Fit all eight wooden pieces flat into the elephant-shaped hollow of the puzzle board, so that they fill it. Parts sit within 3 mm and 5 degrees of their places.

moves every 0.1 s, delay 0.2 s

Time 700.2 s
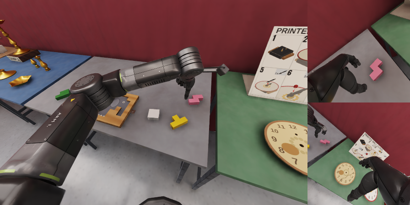C547 R603525264500600500528500596096t515488623i521606624m504606625r487607622l472604602e623516177 L540593353500600500487499401063t515492624i524414625m506414625r490459566l479461560e459556317 E517533

L512510499500491500500
L503508499
L500506499501499500500
L499504499
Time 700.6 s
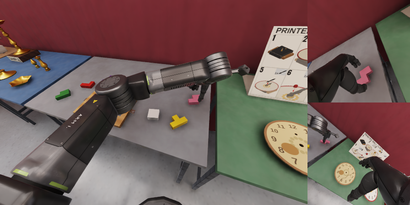C547 R603525264500600500528500596096t515488623i521606624m504606625r487607622l472604602e623516177 L548596352500600499503499400063t515492624i524414625m506414625r490459566l479461560e470557314 E517533

hold
hold
hold
hold
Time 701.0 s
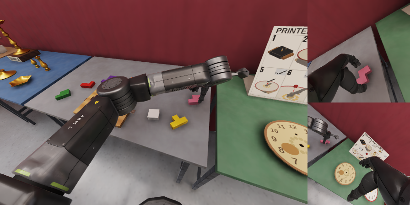C547 R603525264500600500528500596096t515488623i521606624m504606625r487607622l472604602e623516177 L548598352499600500503500400063t515492624i524414625m506414625r490459566l479461560e470557314 E517533

hold
hold
L498499500
hold
L498499499
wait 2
L499508499t500498500i500502500m500502500
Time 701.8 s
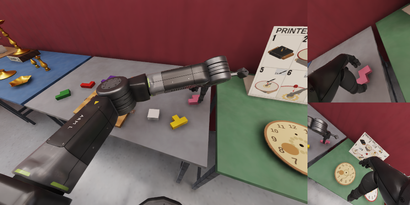C547 R603525264500600500528500596096t515488623i521606624m504606625r487607622l472604602e623516177 L548598352499600500503500400063t515492624i524414625m506414625r490459566l479461560e470557314 E517533

L498515499t500495500i500505500m500505500
L498514499i500505500m500505500
L499506500t500496500i500505500m500505500
Lt500496500i500505500m500505500
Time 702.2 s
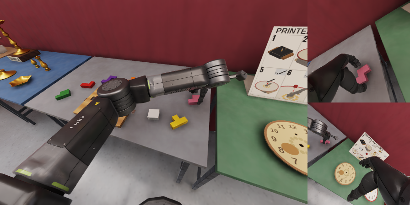C547 R603525264500600500528500596096t515488623i521606624m504606625r487607622l472604602e623516178 L548602352499600500503500400057t515489624i524417625m506417625r490459566l479461560e470560314 E517533

Lt500496500i500505500m500505500
Lt500496500i500505500m500505500
Lt500501500i500505500m500502500
Lt501494499i500502499m500502499r500500499l500500499
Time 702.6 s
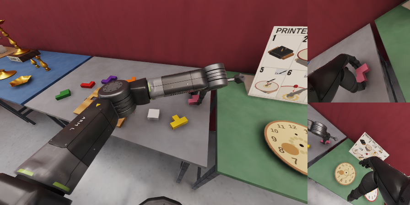C547 R603525264500600500528500596096t515488623i521606624m504606625r487607622l472604602e623516177 L548603352499600500503500400047t515485625i524423625m506423625r490459566l479461560e470560314 E517533

Lt501486498i499504499m500505498r500500497l500500497
Lt502480497i499506499m500507498l501500497
Lt501483497i499508499r500500497
Lt501483497i499510499m500509498r500500497l501499498
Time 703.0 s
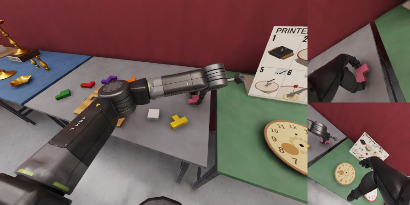C547 R603525264500600500528500596096t515488623i521606624m504606625r487607622l472604602e623516177 L548603352499600500503500400045t515484624i524424625m506424625r490459564l479461558e470560314 E517533

Ll500500498
Lr500500497l500500498
L498492499l500500498
L498480499r499500497l500499498
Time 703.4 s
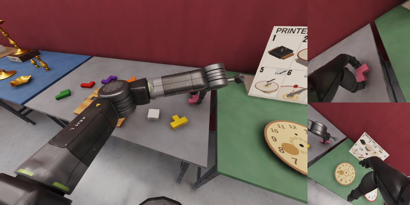C547 R603525264500600500528500596096t515488623i521606624m504606625r487607622l472604602e623516177 L548603352499600500503500400044t515483624i523424625m507424625r491459561l479460555e470560314 E517533

L488468500500501499500
L470463502500503499500r500499498l500499498e470482509
L451469505500505500500e451486511
L439482506499506500500e440495508
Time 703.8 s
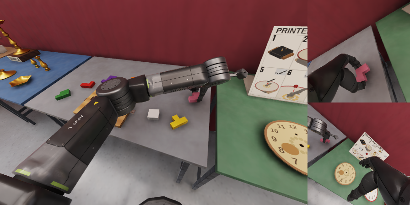C547 R603525264499600500528500596096t515488623i521606624m504606625r487607622l472604602e623516177 L545595352500600500502500400044t515483624i523424625m507424625r490459558l479459553e464556316 E517533

L434494506499505500500m499509498r500499499l500499499e435503503
L433498506499505500500e433504498
L434499505500505500500e434504493
L433499505499505500500t500482497r499499499e435503487
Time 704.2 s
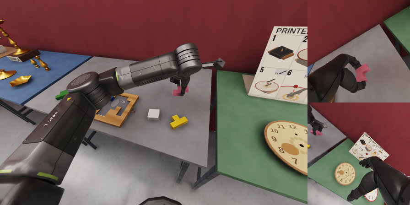C547 R603525264500600500528500596096t515488623i521606624m504606625r487607622l472604602e623516177 L521589354500600500495500400044t515483624i523424625m506424625r490458557l478458551e439555317 E517533

L433499506499505500500e437503482
L433499506499506500500e439502477
L434499506500506500500e442501473
L434499506500505500500e445499469
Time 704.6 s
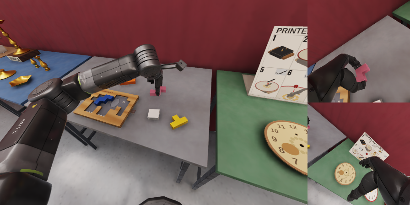C547 R603525264499600500528500596096t515488623i521606624m504606625r487607622l472604602e624516177 L495588357500600499488499401044t514483624i523424625m506424625r490457556l478458551e413556310 E517533

L434499505500505500500e450498466
L434499505499505500500e455497464
L434498506499505500500e458496462
L433499506500505500500
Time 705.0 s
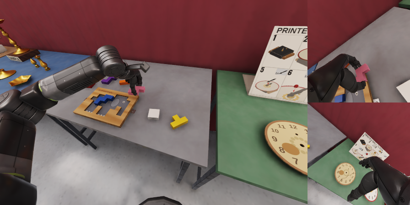C547 R603525264500600500528500596096t515488623i521606624m504606625r487607622l472604602e624516177 L469589359500600499480499402044t514483624i523424625m506424625r490457556l478458551e393556296 E517533

L434499506500505500500
L434499506500505500500
L436501505500505500500
L440503504500505500500
